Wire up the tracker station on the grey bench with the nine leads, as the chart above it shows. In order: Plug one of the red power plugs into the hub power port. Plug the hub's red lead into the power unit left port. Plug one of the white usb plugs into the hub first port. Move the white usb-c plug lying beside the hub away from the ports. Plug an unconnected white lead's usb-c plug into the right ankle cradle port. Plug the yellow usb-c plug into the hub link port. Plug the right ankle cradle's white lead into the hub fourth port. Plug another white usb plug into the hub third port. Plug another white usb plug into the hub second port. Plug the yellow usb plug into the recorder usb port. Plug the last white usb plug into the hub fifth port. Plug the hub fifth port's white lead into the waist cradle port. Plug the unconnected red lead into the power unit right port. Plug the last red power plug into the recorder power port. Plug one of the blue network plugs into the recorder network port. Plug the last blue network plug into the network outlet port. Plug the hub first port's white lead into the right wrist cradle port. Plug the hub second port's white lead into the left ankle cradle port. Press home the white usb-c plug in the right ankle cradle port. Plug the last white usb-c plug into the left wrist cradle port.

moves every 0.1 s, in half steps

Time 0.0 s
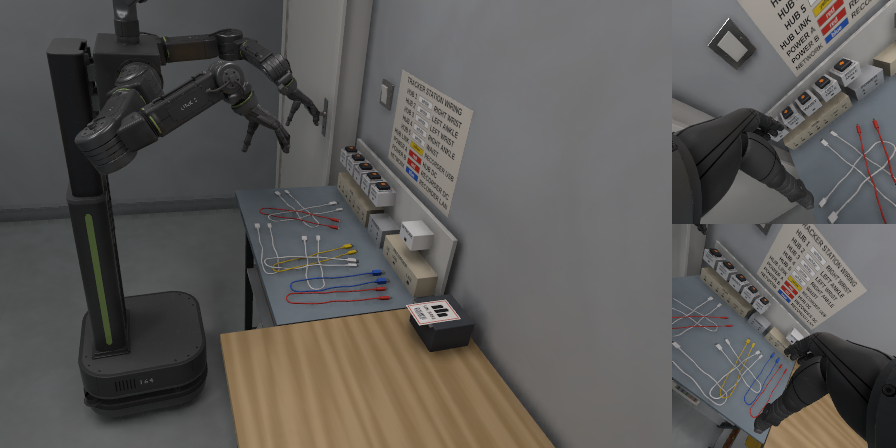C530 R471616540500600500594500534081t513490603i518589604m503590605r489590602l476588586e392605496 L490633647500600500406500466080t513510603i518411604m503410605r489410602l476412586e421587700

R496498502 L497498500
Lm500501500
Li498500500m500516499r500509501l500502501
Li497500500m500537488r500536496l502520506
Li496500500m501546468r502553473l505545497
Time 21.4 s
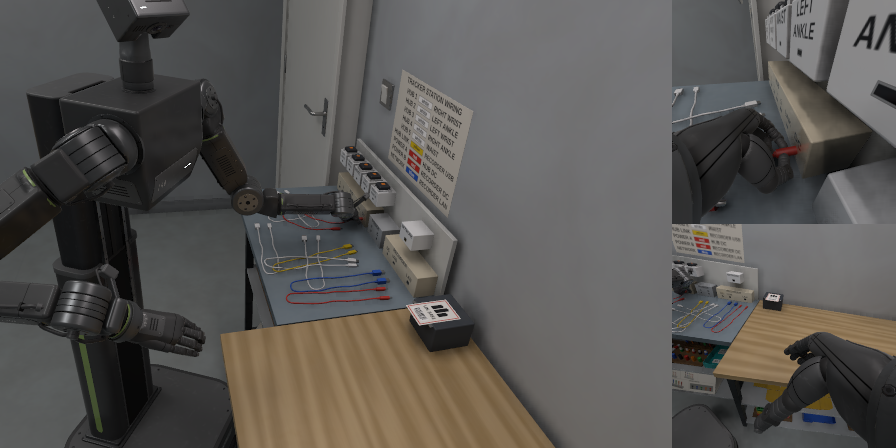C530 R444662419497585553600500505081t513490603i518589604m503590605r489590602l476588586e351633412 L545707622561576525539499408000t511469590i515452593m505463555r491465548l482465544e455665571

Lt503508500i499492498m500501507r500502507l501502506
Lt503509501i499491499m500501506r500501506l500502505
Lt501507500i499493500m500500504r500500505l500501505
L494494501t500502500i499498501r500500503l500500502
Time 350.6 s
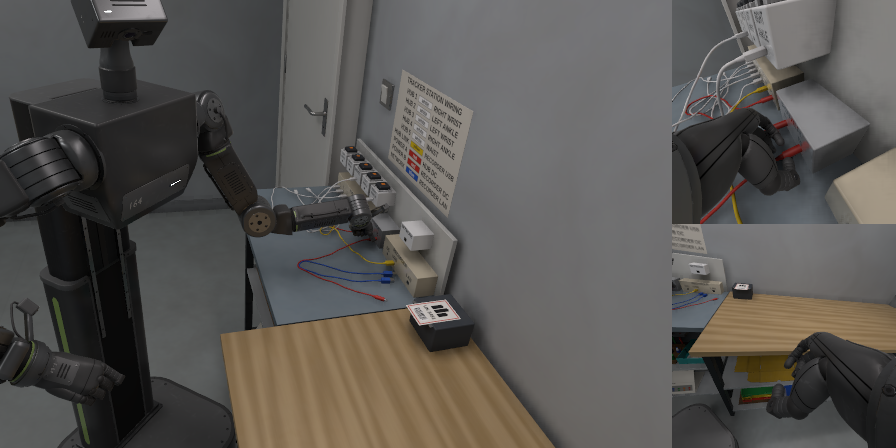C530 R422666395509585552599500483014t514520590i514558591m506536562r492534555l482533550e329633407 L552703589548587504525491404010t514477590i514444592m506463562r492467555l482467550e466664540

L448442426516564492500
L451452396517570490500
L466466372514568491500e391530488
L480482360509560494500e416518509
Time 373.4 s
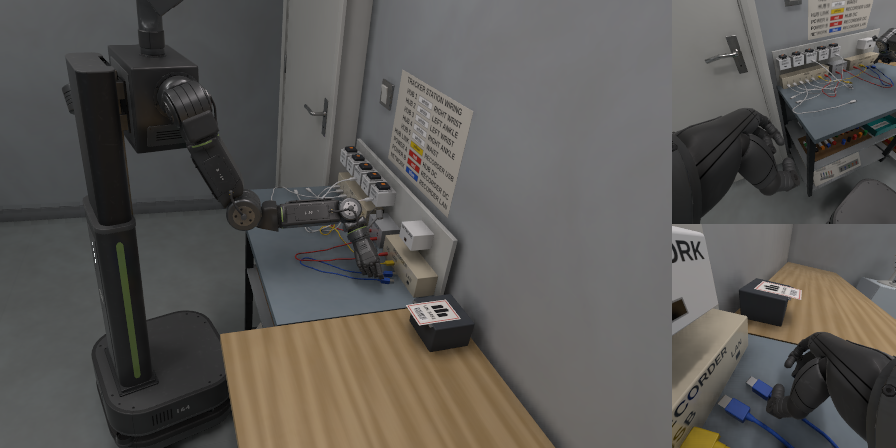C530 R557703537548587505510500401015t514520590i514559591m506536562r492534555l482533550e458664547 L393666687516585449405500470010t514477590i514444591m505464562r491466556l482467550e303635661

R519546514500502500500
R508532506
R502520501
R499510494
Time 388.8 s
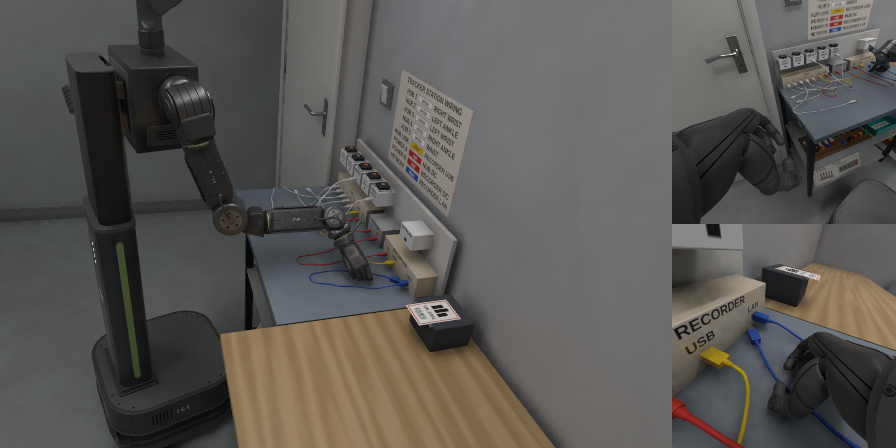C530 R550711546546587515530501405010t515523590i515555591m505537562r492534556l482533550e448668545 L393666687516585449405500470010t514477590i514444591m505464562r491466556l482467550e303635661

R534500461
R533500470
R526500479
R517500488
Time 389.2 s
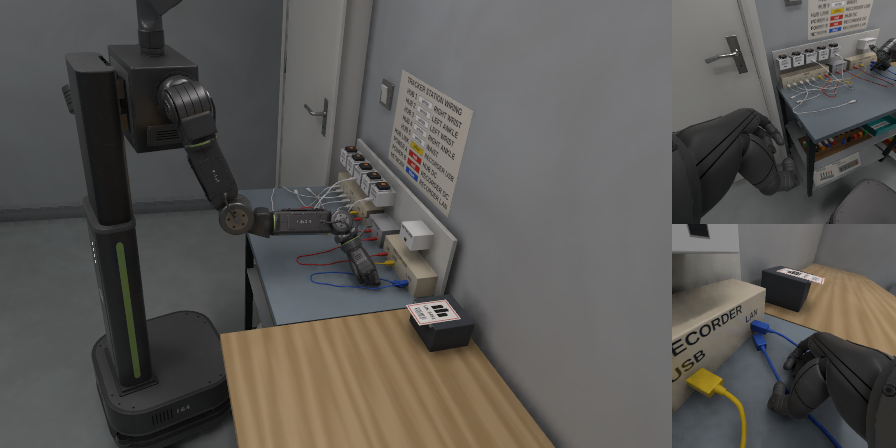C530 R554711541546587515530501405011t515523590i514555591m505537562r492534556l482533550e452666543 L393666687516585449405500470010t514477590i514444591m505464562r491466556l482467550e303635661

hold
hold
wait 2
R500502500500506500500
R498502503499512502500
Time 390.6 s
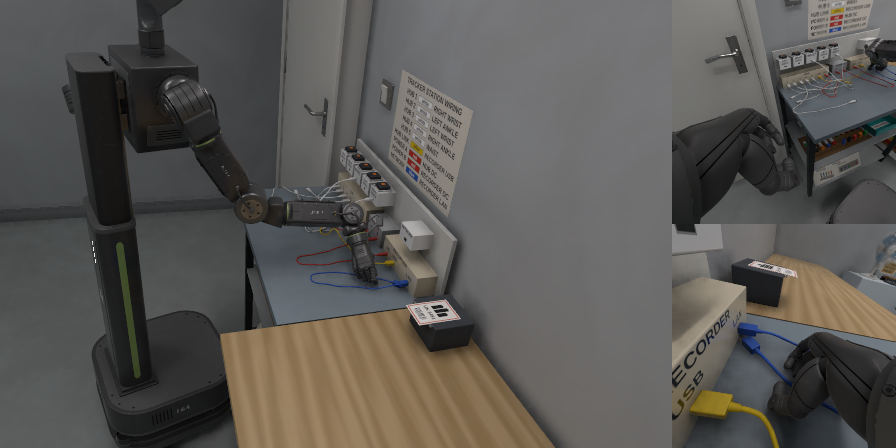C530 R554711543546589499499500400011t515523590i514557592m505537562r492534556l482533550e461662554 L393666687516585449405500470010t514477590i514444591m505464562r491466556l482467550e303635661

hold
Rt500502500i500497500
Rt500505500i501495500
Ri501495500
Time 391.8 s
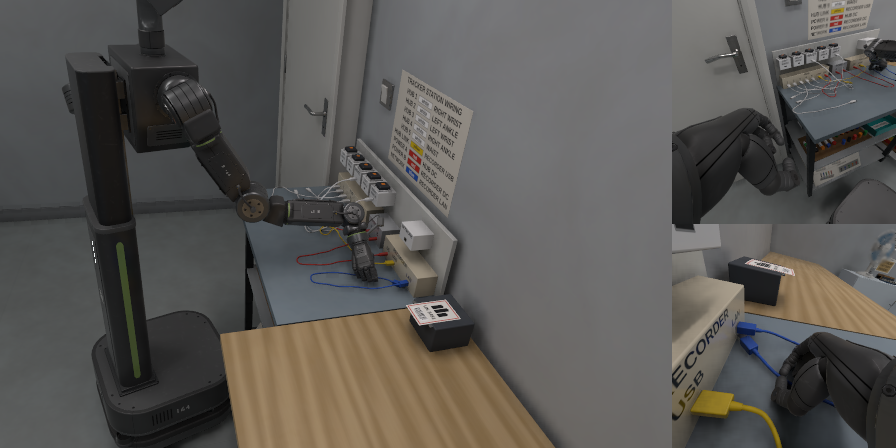C530 R554711543545589498496500400000t515531590i516543592m505537562r492534556l482533550e461662554 L393666687516585449405500470010t514477590i514444591m505464562r491466556l482467550e303635661

Ri500495498
Rt500504500
Rt500502499i500497498
Rt500505497i501495496m500500498r500500498l500500499
Rt501508496i502492495m500500497l501500498
Rr500500497
Rm500500497l501500498
Rr500500498l500500498
Rm500500497r500500498l500500498
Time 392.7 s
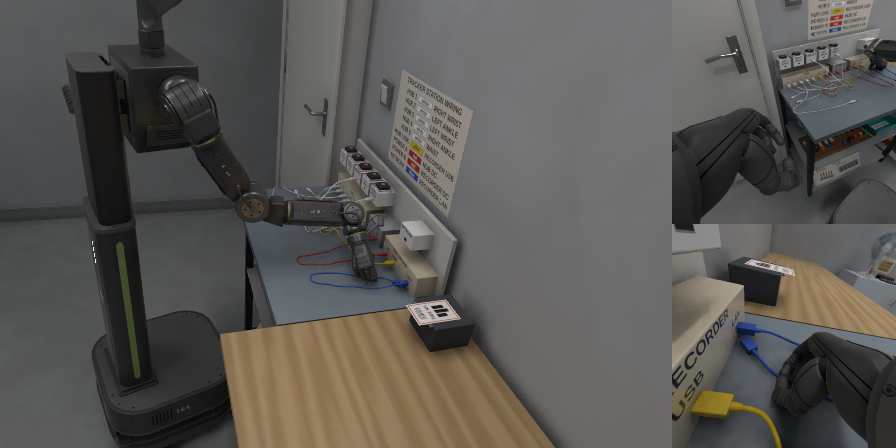C530 R554711543545589498496500400000t515531590i516543592m505537558r492534552l482533547e461662554 L393666687516585449405500470010t514477590i514444591m505464562r491466556l482467550e303635661

Rr500500498l500500498
Rm500500497r500500498
Rr500500498l500501498
Rm500500498r500500498
R496502499m500501498r500501498
R490502500500496500500l500501499
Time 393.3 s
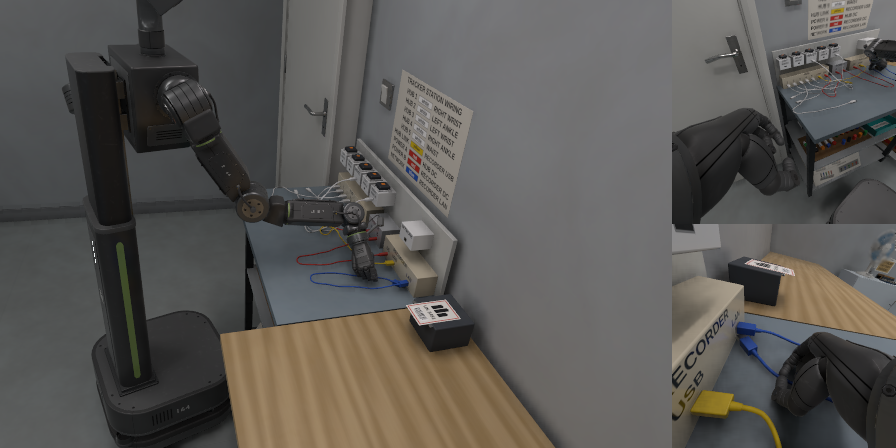C530 R554711543545589498496500400000t515531590i516543592m506537553r492534548l482534544e461662554 L393666687516585449405500470010t514477590i514444591m505464562r491466556l482467550e303635661

R479502502500492500500
R466502502500486500500r499501499l500501499
R455502504500478500500
R446502502500472500500
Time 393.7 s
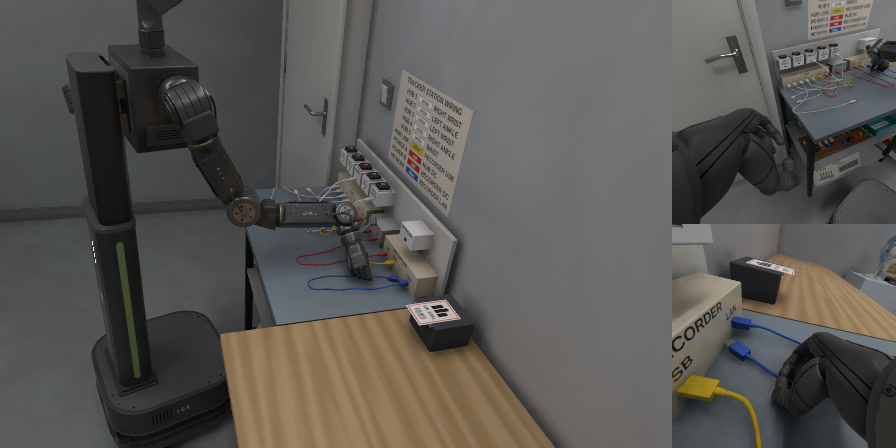C530 R550711544545589501502500400000t515531590i516543592m506538553r491535547l482535543e456665552 L393666687516585449405500470010t514477590i514444591m505464562r491466556l482467550e303635661

R443502500500468500500r500501499
R441504496500464500500
R442504491500462500500
R441502488500460500500e419518434
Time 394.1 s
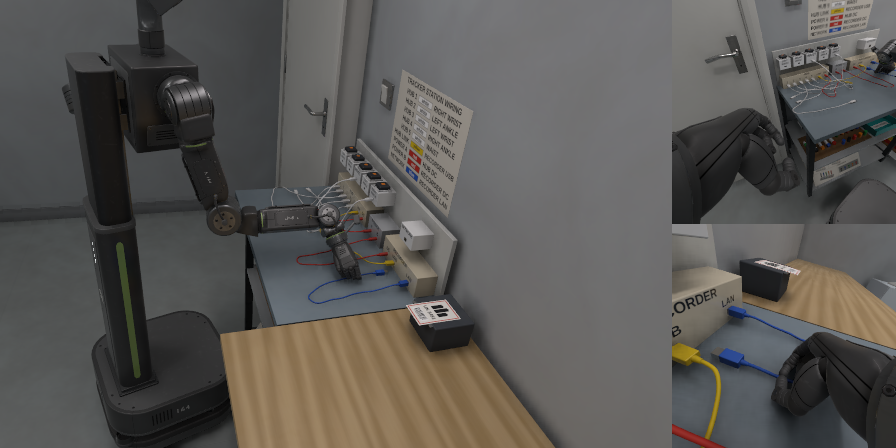C530 R541711544544589510522500403000t515531590i516543592m506538553r492536547l482535543e443670546 L393666687516585449405500470010t514477590i514444591m505464562r491466556l482467550e303635661

R451502488500464500500
R462502491500472500500
R476502495500482500500
hold
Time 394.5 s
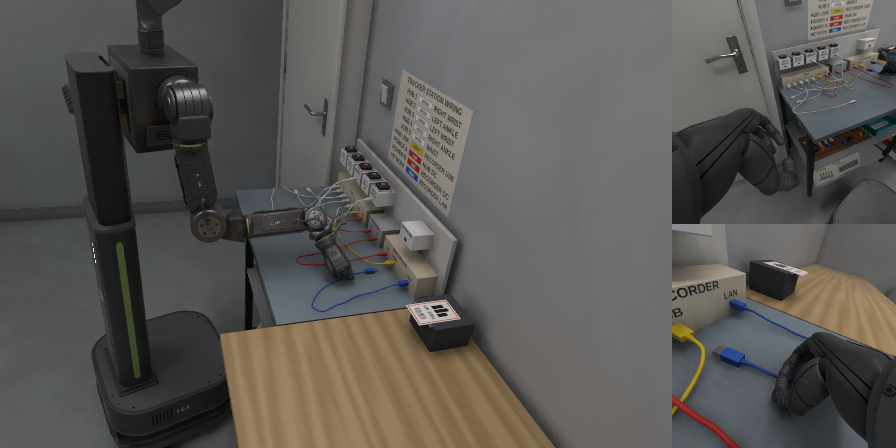C530 R535711543542589516536500407000t515531590i516543592m506538553r492536547l482535543e435671538 L393666686516585449405500470010t514477590i514444591m505464562r491466556l482467550e303635661

hold
hold
hold
Rt500506497i501495496m500500501r500500501
R500500497t500499499i500503498m500498503r500500503l500500501
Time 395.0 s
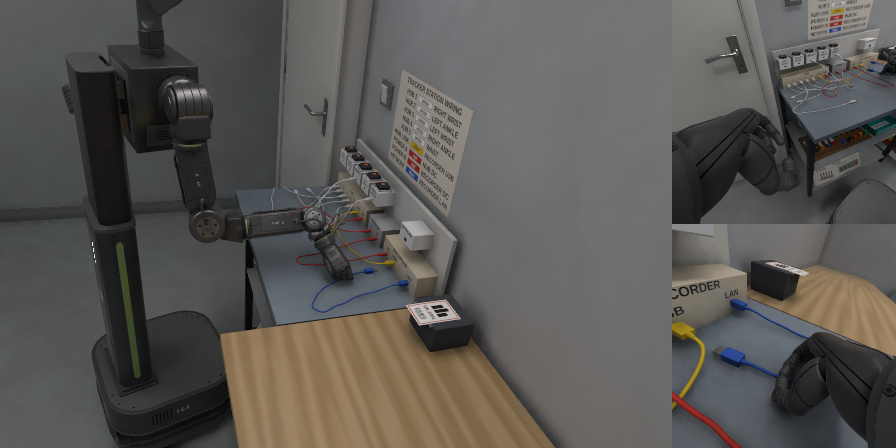C530 R535711543542589517537500407000t515531590i516543592m506538553r492536547l482535543e434671538 L393666687516585449405500470010t514477590i514444591m505464562r491466556l482467550e303635661

R498500499t499492501i498513500m500499507r500498507l500499504
R500498500t499488501i498516500m500499508r500499504l501498504
R505498504t499488501l500499503
R512498507501498498500t499490501r500500502
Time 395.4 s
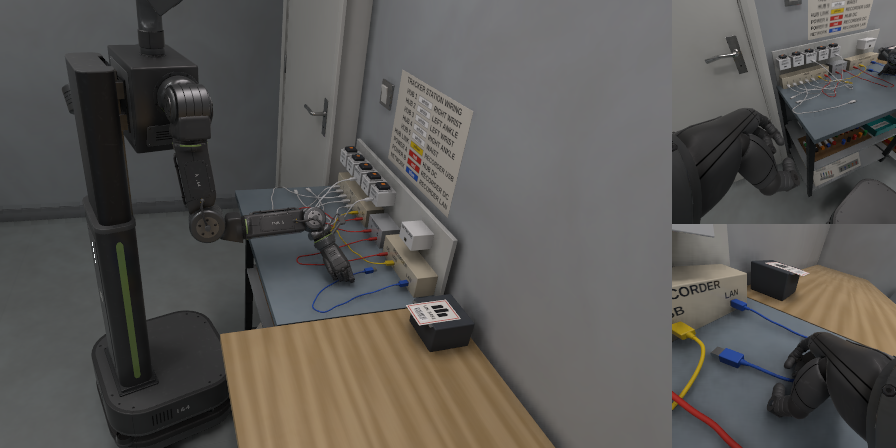C530 R535711543542589517537500407015t514520590i514559591m506536562r492535552l482534547e434671538 L393666686516585449405500470010t514477590i514444591m505464562r491466556l482467550e303635661

R524498511502498497500t500494500l500500501e522496497
R534498515502498494500t500496500l500500501e530494497
R540500517503498492500t500499500r500500501l500500501
R540500520503498492500t500503500r500500501l500500501
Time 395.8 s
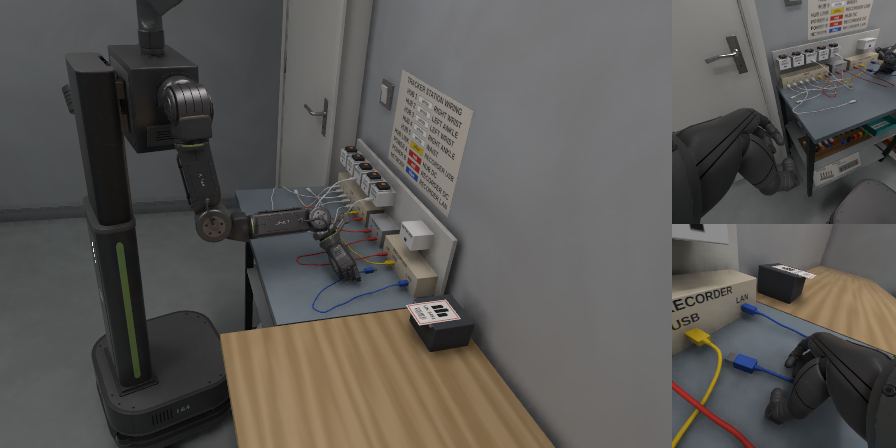C530 R539711545544588518538500407020t514515591i514560591m506536562r492534554l481534548e438671538 L393666687516585449405500470010t514477590i514444591m505464562r491466556l482467550e303635661

R534498515t500501500i500499500r500499501l501499502
R526498512t500503499i501496499l501499501
Rt500505499i501494499m500500497r500500498l501500498
R508498503501498498500t500506498i501495498
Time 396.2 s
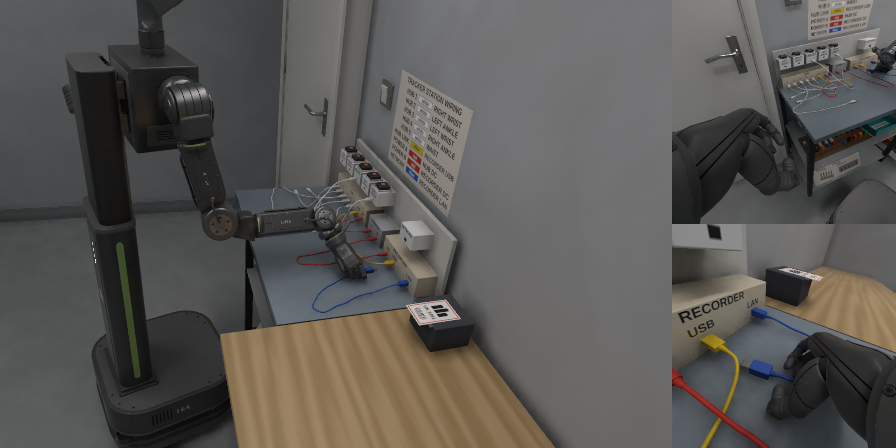C530 R544711547546587519538500408013t514520590i515555591m506536560r492534554l482533548e442670540 L393666687516585449405500470010t514477590i514444591m505464562r491466556l482467550e303635661

Rt500500501i499503501m500500501r500500501l500500501
Rt500498501r500500502l500500501
Rl500500501
Rl500500501
R501500498i500501500
R505500504501494498500
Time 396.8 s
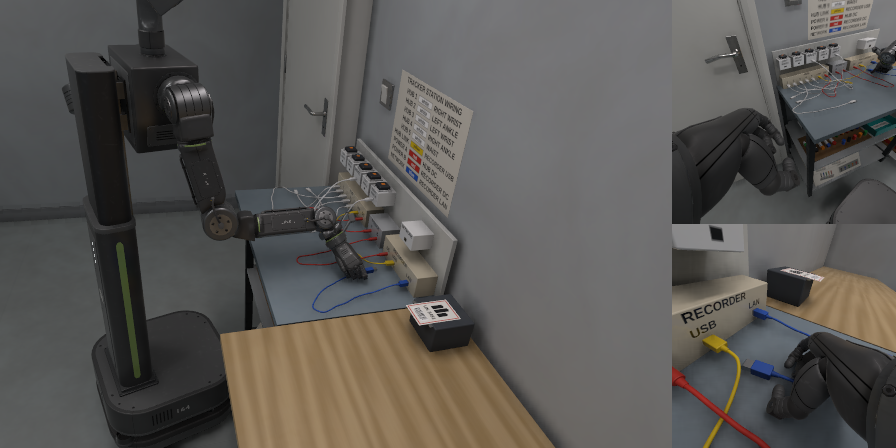C530 R544711548546587520539500408015t514520590i514559592m506536562r492534555l482533550e442670540 L393666687516585449405500470010t514477590i514444591m505464562r491466556l482467550e303635661

R511500508501490496500
R519500512501490496500
R523500512
R520502510501496498500
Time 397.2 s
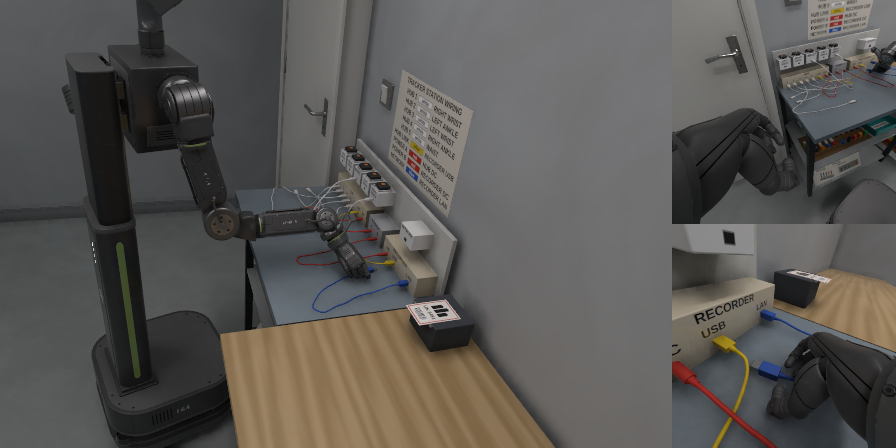C530 R546711549547586522543500410016t514520590i514559592m506536562r492534555l482533550e443669539 L393666687516585449405500470010t514477590i514444591m505464562r491466556l482467550e303635661

R517502508
hold
hold
hold
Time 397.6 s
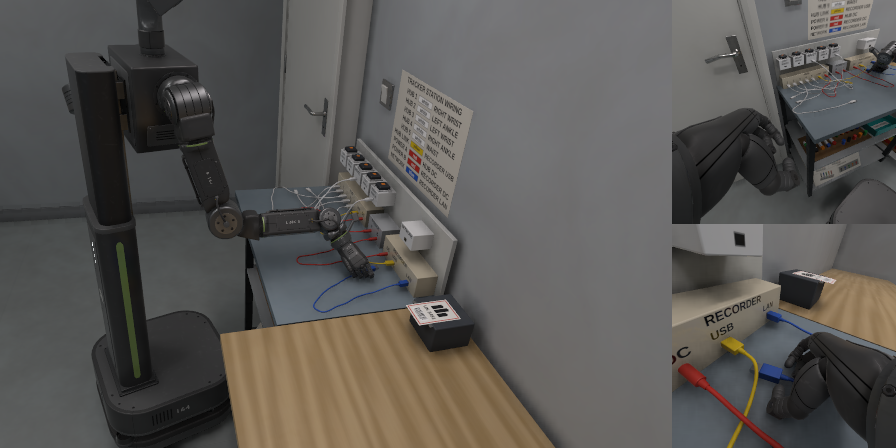C530 R548711550547585523544500410015t514520590i514559591m506536562r492534555l482533550e445669540 L393666687516585449405500470010t514477590i514444591m505464562r491466556l482467550e303635661

Rt500502500i500497500
Rt501505500i501495500
hold
Ri500495500
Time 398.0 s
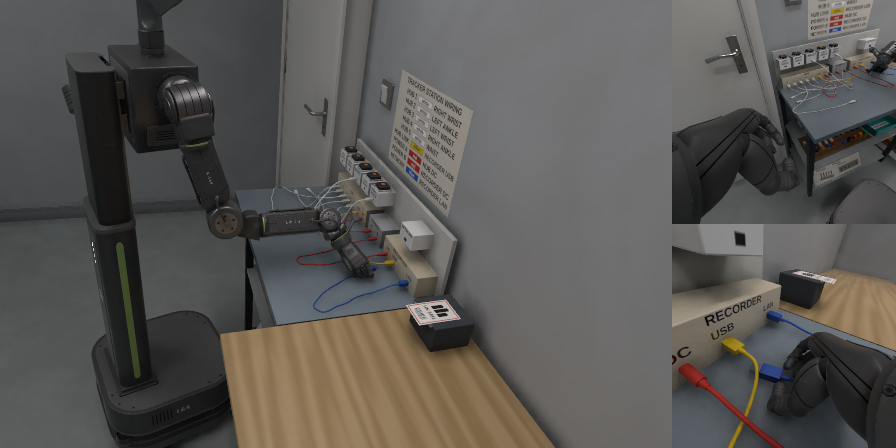C530 R549711550547585523544500410010t515523590i515555591m506536562r492534555l482533550e445669540 L393666687516585449405500470010t514477590i514444591m505464562r491466556l482467550e303635661

Ri500495500
Rt499502500i500495500
Rt500502500i501495500
Rt500503500i501495500
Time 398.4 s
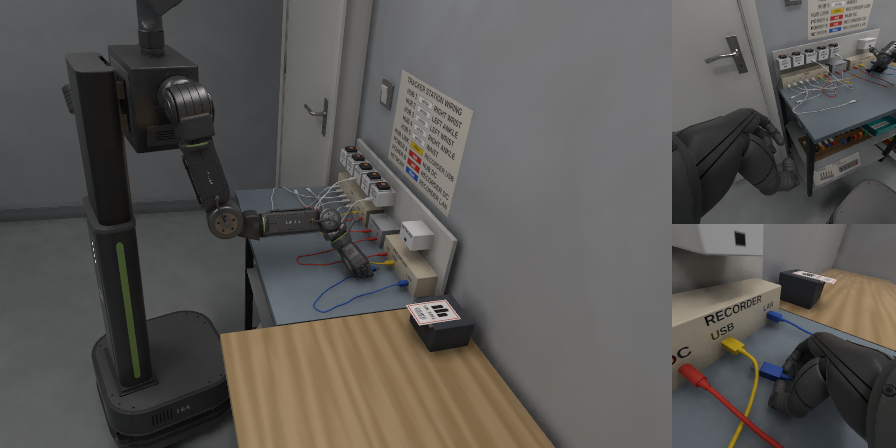C530 R549711550547585523544500410005t515525590i515550592m506536562r492534555l482533550e445669540 L393666687516585449405500470010t514477590i514444591m505464562r491466556l482467550e303635661

Rt500501499i500498499
Rt500506498i501494497m500500498r500500498l500500499
Rt500507497i501493496m500500497l501500498
Rt500506498i501495497r500500497
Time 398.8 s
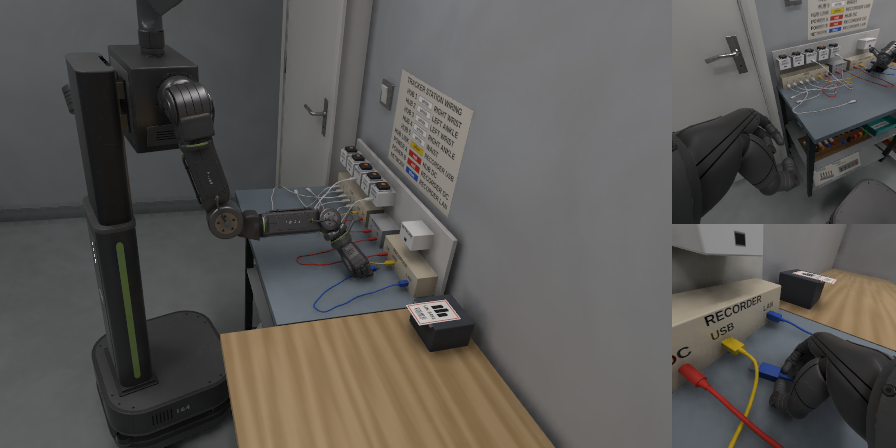C530 R549711550547585523544500410004t515526590i515548592m506536560r492534554l482533549e445669540 L393666687516585449405500470010t514477590i514444591m505464562r491466556l482467550e303635661

Ri501494497m500500497l501500498
Rr500500498l500500498
Rm500500497r500500498l500500498
hold
Rm500500497r500500498l500501498
hold
R498500496499500502500m500500498r500500498l500501498
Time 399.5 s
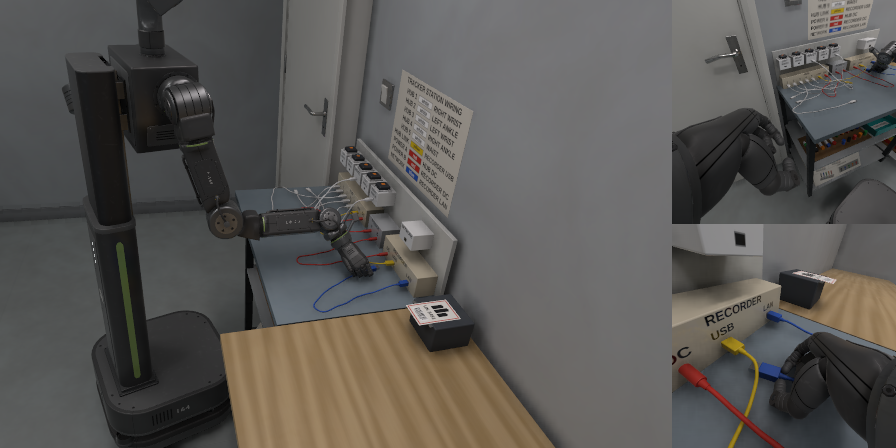C530 R549711550547585523544500410004t515526591i515548592m506536555r492534550l482534545e445669540 L393666687516585449405500470010t514477590i514444591m505464562r491466556l482467550e303635661

R493500492
R489500482499504504500
R483500470498508506500m500501499r500501499l500501499
R484500461498510506500
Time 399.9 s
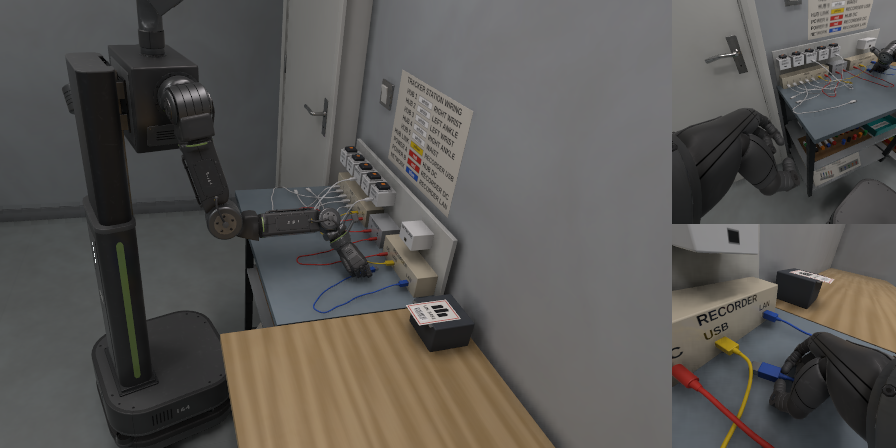C530 R547711548545586522542500409004t515526591i515548592m506537553r492534548l482534543e444669540 L393666687516585449405500470010t514477590i514444591m505464562r491466556l482467550e303635661

R490500457497512508500
R496500465t500507497i501493497m500501500r499501499
R499500474498508503500t500506497i501494497
Rt500502499i500498499r501500500
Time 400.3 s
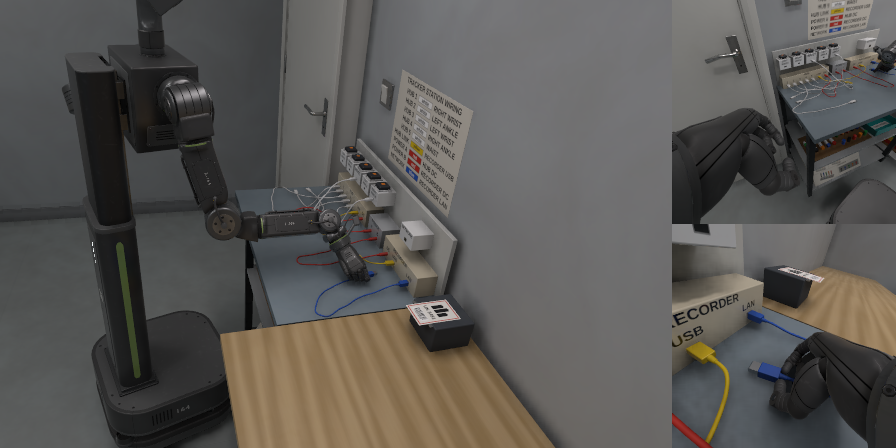C530 R546711543544588518538500407004t514526591i515548592m506538553r491535547l482535543e444669538 L393666687516585449405500470010t514477590i514444591m505464562r491466556l482467550e303635661

Rt500499500i500501500m500499500r501499501
Ri500502500
Rt500498500i500503500
Rt500497500i500503500
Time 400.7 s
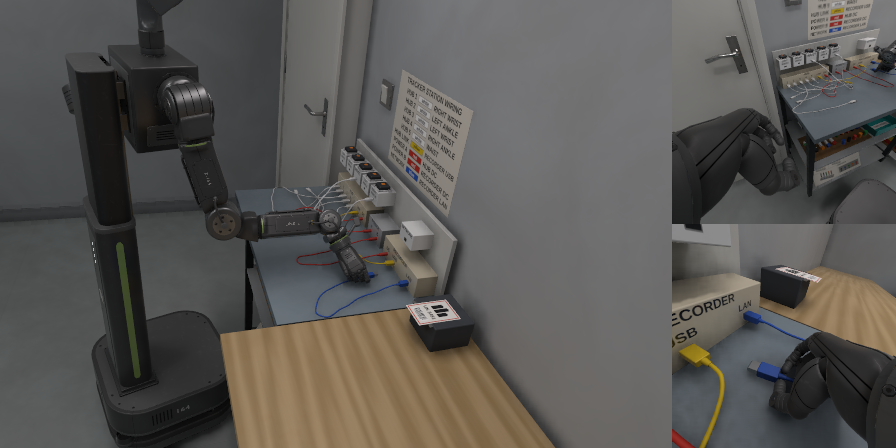C530 R546711542544588517537500407006t515525590i515550592m506537553r492534548l482535543e444669539 L393666687516585449405500470010t514477590i514444591m505464562r491466556l482467550e303635661

Rt500493501i499507500m500500501r500500501l500499501
Rt499490501i499509500m500500505r499500503
Rt499491500l500498504
Ri499504500m500500505r500500505l500499503
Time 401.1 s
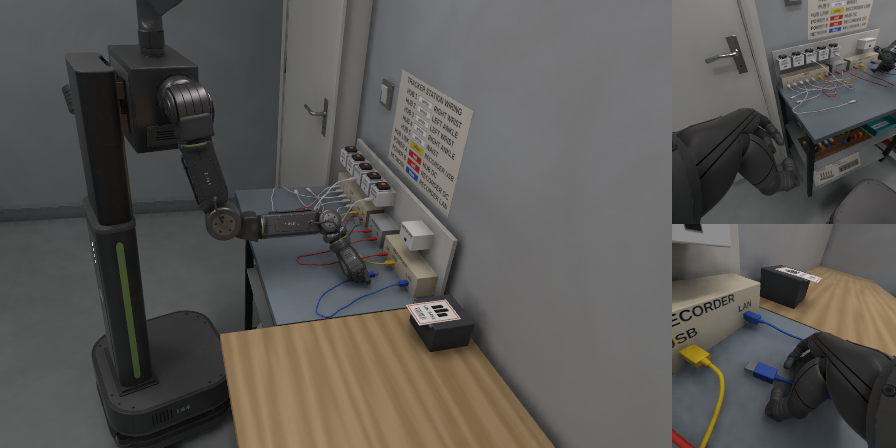C530 R546711542544588517537500407019t514516591i514558592m506537557r492534550l482534544e444669539 L393666687516585449405500470010t514477590i514444591m505464562r491466556l482467550e303635661

Rt499497500m500500505
Rt500503500r500500504l501500504
R501498498t500504500
R501496498t500505500
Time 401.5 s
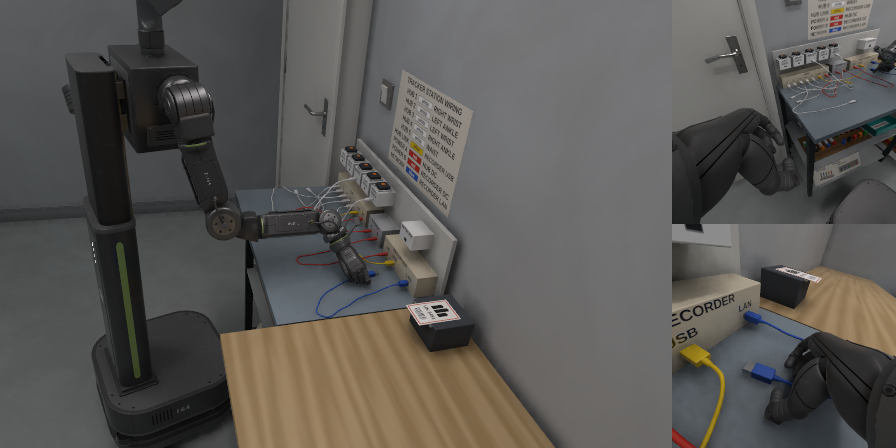C530 R546711542544588517537500407019t514516590i514559592m506537562r492534555l482533549e444669539 L393666687516585449405500470010t514477590i514444591m505464562r491466556l482467550e303635661

R500492497t500502499i501498499
R500486497t500501500i500501500
R499480494i500501500
R502476494e506496489
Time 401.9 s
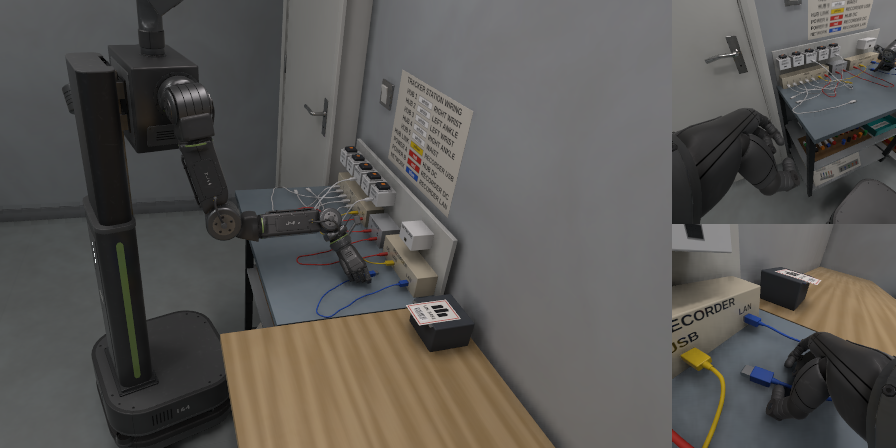C530 R546710542544588517537500407017t514519590i514559591m506537562r492534556l482533550e444669538 L393666687516585449405500470010t514477590i514444591m505464562r491466556l482467550e303635661

R505476494
R505482496
hold
hold
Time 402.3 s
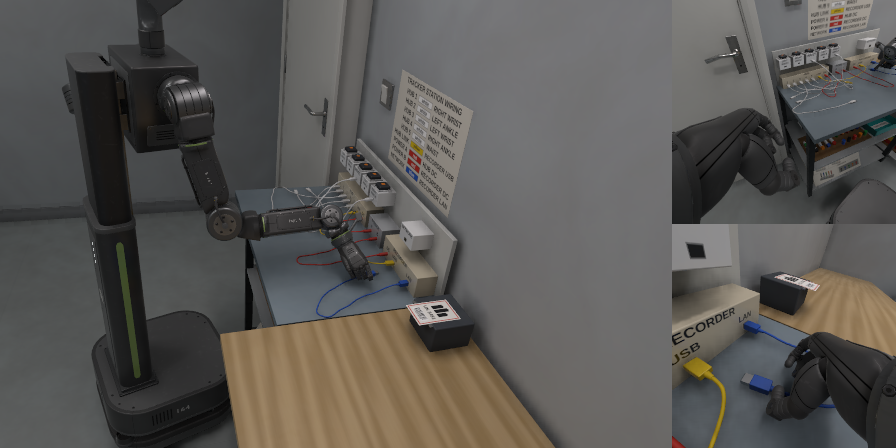C530 R547707541544588517537500407017t514519590i514560591m506537562r492534556l482533550e445668537 L393666686516585449405500470010t514477590i514444591m505464562r491466556l482467550e303635661

hold
hold
R506500512502494497500
R513502522504490495500
R514516528504488495500
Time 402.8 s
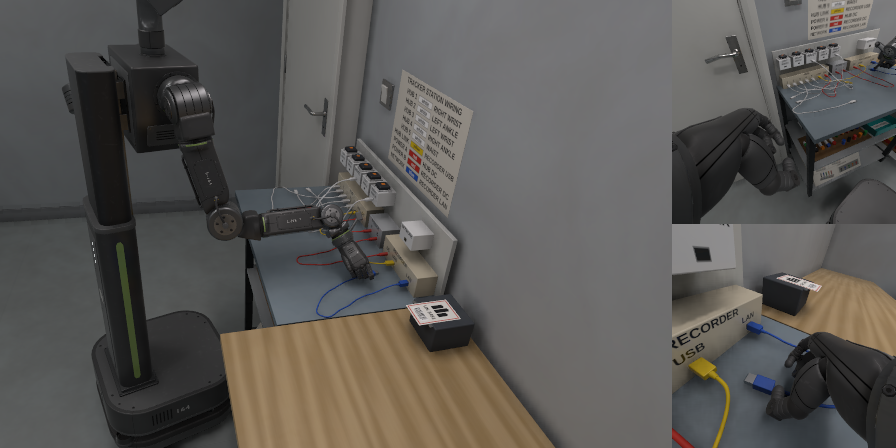C530 R547707542544588518538500407017t514519590i514560591m506537562r492534556l482533550e446668537 L393666687516585449405500470010t514477590i514444591m505464562r491466556l482467550e303635661

R512526524504490495500
R506530515502492497500
R502522507
hold
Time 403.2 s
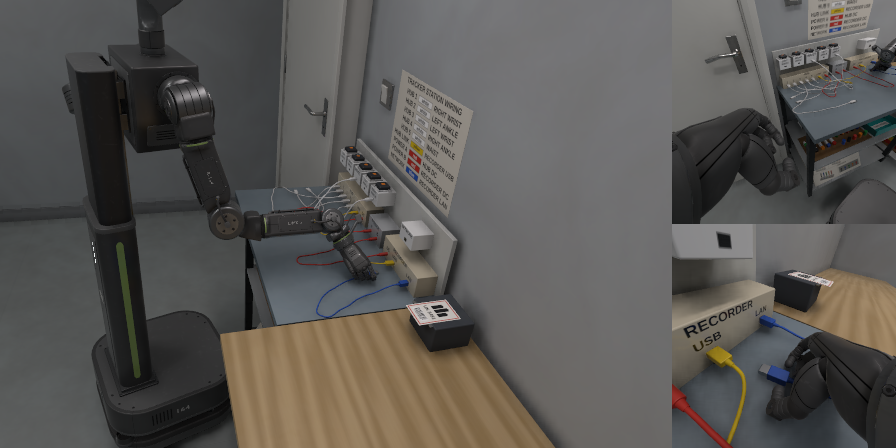C530 R550711546545587522543501410017t514519590i514560591m506537562r492534556l482533550e446668538 L393666687516585449405500470010t514477590i514444591m505464562r491466556l482467550e303635661

R500504500
hold
Rt500503500i500497500
Rt500505500i500495500
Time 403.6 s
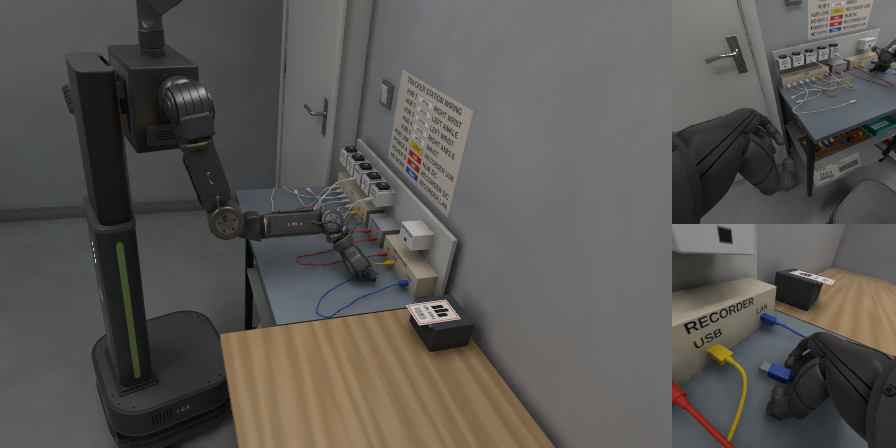C530 R550711546545586522543501410016t514519590i514559591m506537562r492534556l482533550e446668538 L393666687516585449405500470010t514477590i514444591m505464562r491466556l482467550e303635661

hold
Ri501495500
Rt501502500i501495500
Ri501495500
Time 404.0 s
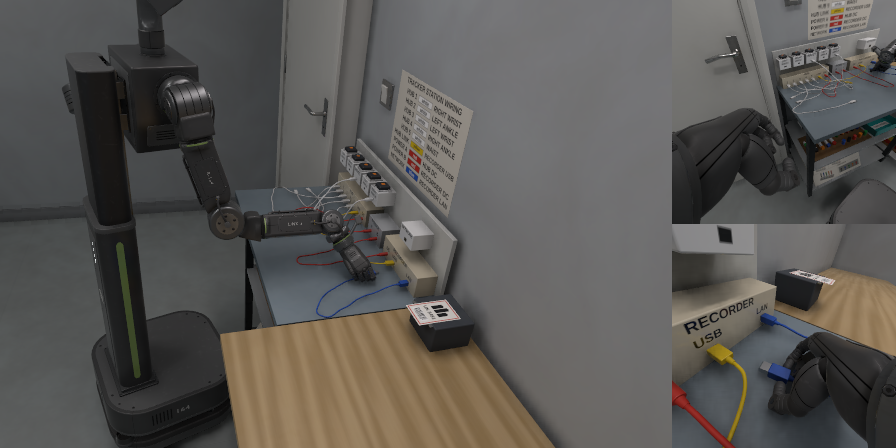C530 R550711546545586522543501410008t514524590i515553592m506537562r492534556l482533550e446668538 L393666687516585449405500470010t514477590i514444591m505464562r491466556l482467550e303635661

Rt500502500i500495500
Rt500503500i500495500
Rt500501499i500498499
Rt501507497i502493496m500500499r500500498l500500499
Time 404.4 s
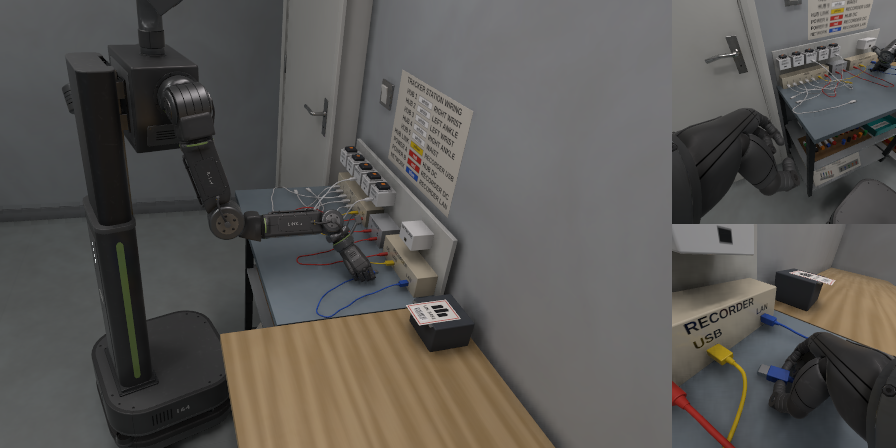C530 R550711546545586522543501410006t514525591i515549592m506537562r492534556l482533550e446668538 L393666687516585449405500470010t514477590i514444591m505464562r491466556l482467550e303635661

Rt501512495i502489494m500500497l500500498
Rt501513494i502488493r500500497
Rm500500497l501500498
Rm500500497r500500498l501500498
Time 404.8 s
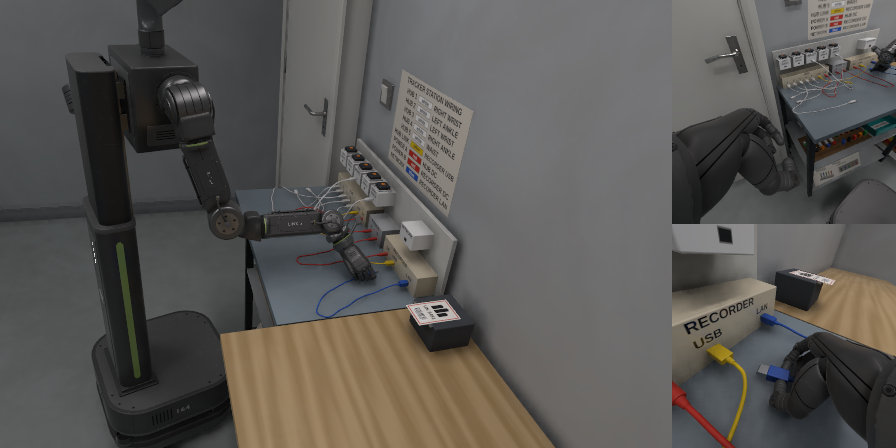C530 R550711546545586522543501410004t515526590i517549592m506537559r492534553l482533548e446668538 L393666687516585449405500470010t514477590i514444591m505464562r491466556l482467550e303635661

Rr500500498
Rm500500497r500500498l500500498
hold
Rm500500498r500500498l500500498
hold
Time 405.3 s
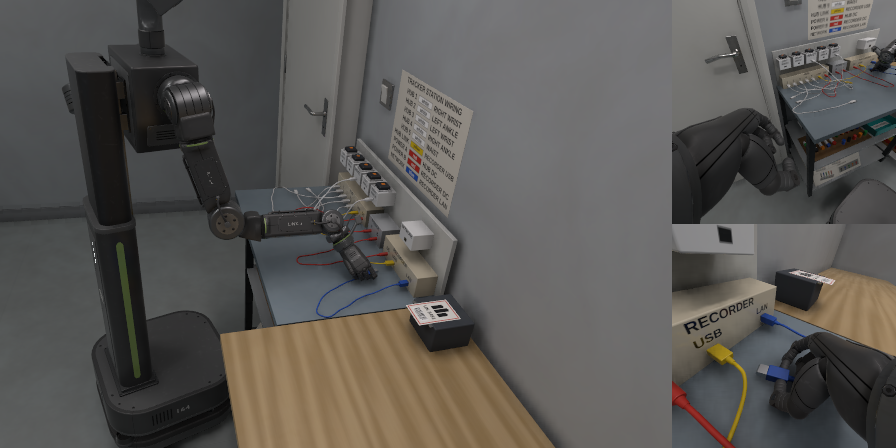C530 R550711546545586522543501410004t515526590i518549592m506537554r492534550l482533545e446668538 L393666687516585449405500470010t514477590i514444591m505464562r491466556l482467550e303635661

Rt502514493i500486491m500501498r500501498l500501499
R498496499t503521488i502480485l500501499
R500488497500498500500t503522487i502479484
R498470496500496500500t503523486i504478483r499501499l500501499
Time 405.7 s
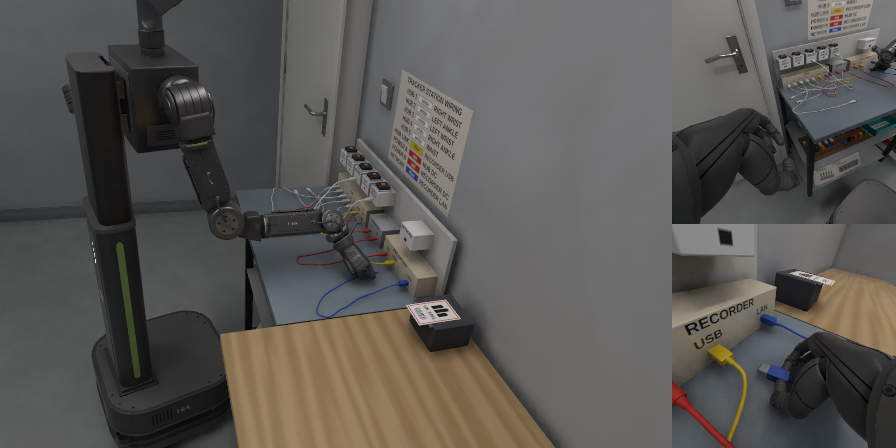C530 R550711546545587522543501410005t514526591i515549592m506538553r492535548l482534544e446668538 L393666687516585449405500470010t514477590i514444591m505464562r491466556l482467550e303635661

R499450494500494500500t503523485
R500428493500492500500i505478482
R504410491500492500500e507494470
R508400489
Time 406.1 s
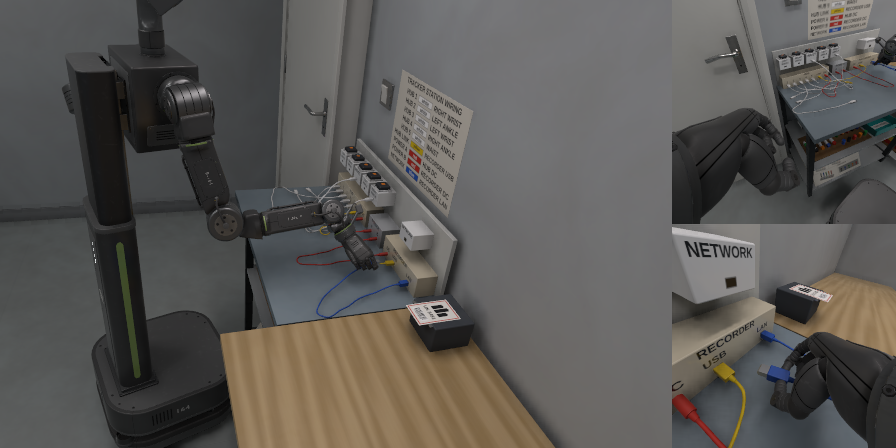C530 R550701545544587524546500411005t514526591i515549593m506538553r491535548l482535543e446668535 L393666687516585449405500470010t514477590i514444591m505464562r491466556l482467550e303635661

R514398488501498498500
R524400491502506497500
R536408495501516496500e548484529
R550430500502526494500e558484563
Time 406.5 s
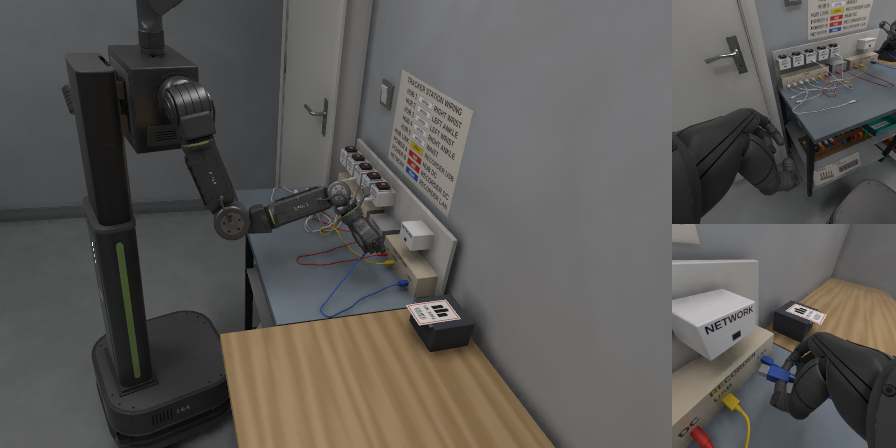C530 R554685544546586523543500410005t514526591i515549593m506538553r491535548l482535543e451666534 L393666686516585449405500470010t514477590i514444591m505464562r491466556l482467550e303635661

R557454508502530494500e560482583
R549476512502526497500e548484579
R533490510501518498500e533486562
R517496508501510498500
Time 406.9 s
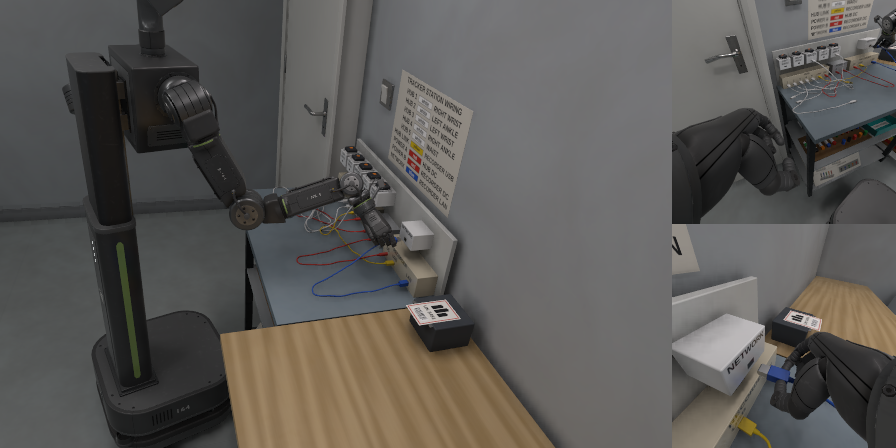C530 R562681545550585517532501405005t514526591i515549593m506538553r491535548l482535543e459664546 L394666687516585449405500470010t514477590i514444591m505464562r491466556l482467550e303635661

hold
hold
hold
hold
R503498500497504500500
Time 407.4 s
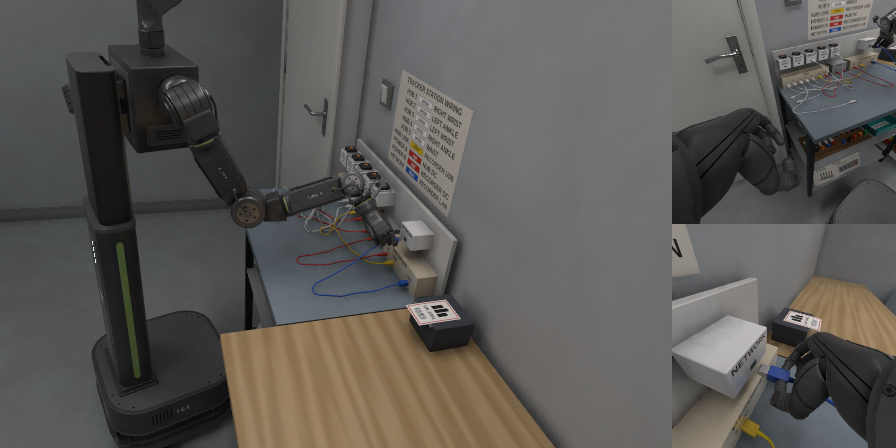C530 R562680545551584517530501405005t514526591i515549593m506538553r491535548l482535543e460663548 L393666687516585449405500470010t514477590i514444591m505464562r491466556l482467550e303635661

R506498499496506499500
R508498499
R510498500e510496517
R512498501
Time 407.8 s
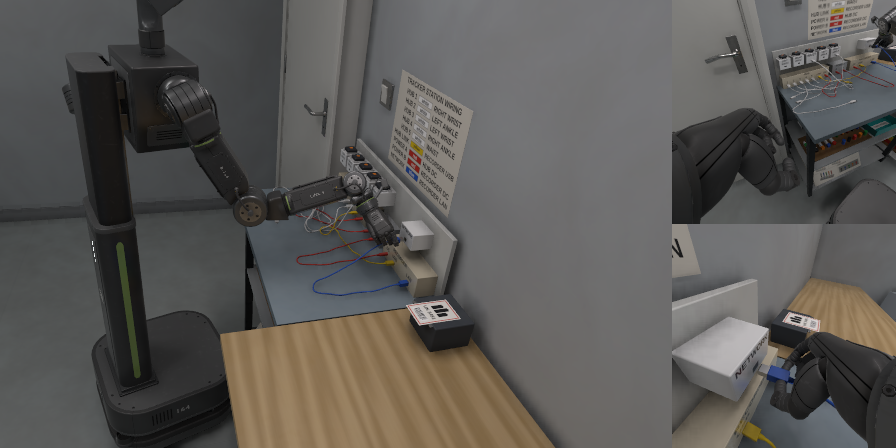C530 R563680545552585514528499404005t514526591i515549593m506538553r491535548l482535543e461662549 L393666687516585449405500470010t514477590i514444591m505464562r491466556l482467550e303635661

R510498503
R509500502
R509500502
hold
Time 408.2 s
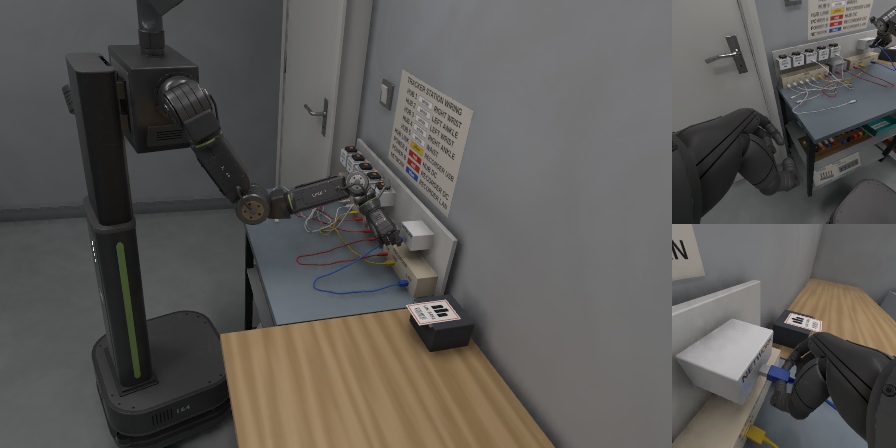C530 R565680546552585514528499404005t514526591i515549593m506538553r491535548l482535543e462662551 L393666687516585449405500470010t514477590i514444591m505464562r491466556l482467550e303635661

R504498501
hold
hold
R502498501t503525483i506476479r500501499
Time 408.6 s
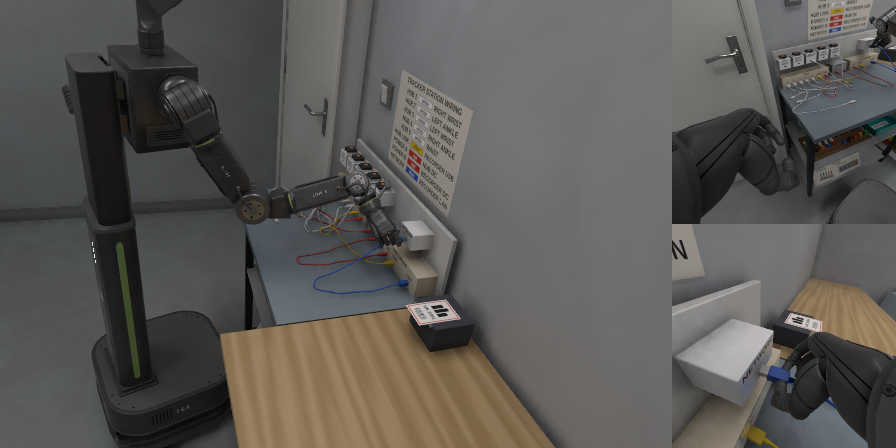C530 R565680546552584514528499404005t513526591i515549593m506538553r491535548l482535543e463661551 L393666686516585449405500470010t514477590i514444591m505464562r491466556l482467550e303635661

Rt504527481i506474477
R500498503500504500500t504527480i506474476
R504498505500508500500
R507498508500512500500
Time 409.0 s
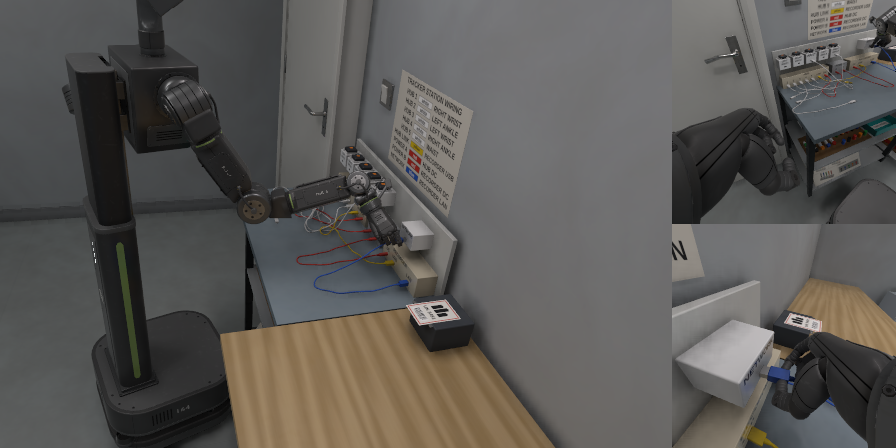C530 R565680546552585513527499404004t513527591i516550593m506538553r491536547l482535543e463661552 L393666686516585450405500470010t514477590i514444591m505464562r491466556l482467550e303635661

R508498509500512500500
R508498506500510500500
R506498505t505525482i506472475
hold
